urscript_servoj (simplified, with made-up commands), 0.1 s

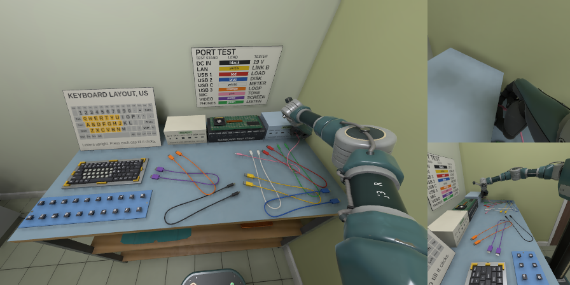R joints 86 39 -109 41 -116 73 -67, 678 -498 40, 18 -3 -98, -12 -99 0, 0, tips 15 37 106, 19 54 108, 6 45 63, -11 43 55, -22 42 50. Torso joints 665. Base. Head -4 45. Camera 132 -10 569, 70 -5 -71, -7 -100 0
servoj([1.4942, 0.6890, -1.9007, 0.7221, -2.0246, 1.2813, -1.1707])
rq_move(255)
set_thumb([0.015, 0.037, 0.106])
set_index([0.019, 0.054, 0.108])
set_middle([0.006, 0.045, 0.063])
set_ring([-0.011, 0.043, 0.055])
set_little([-0.022, 0.042, 0.050])
set_torso([0.665])
set_base([0.000, 0.000, 0.0000])
set_head([-0.0704, 0.7861])

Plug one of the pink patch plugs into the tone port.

servoj([1.4910, 0.6693, -1.8969, 0.6932, -2.0205, 1.2756, -1.1824])
rq_move(253)
set_thumb([0.021, 0.056, 0.094])
set_index([0.024, 0.034, 0.092])
set_ring([-0.011, 0.044, 0.055])
set_little([-0.022, 0.042, 0.051])
set_base([0.000, 0.000, 0.0004])
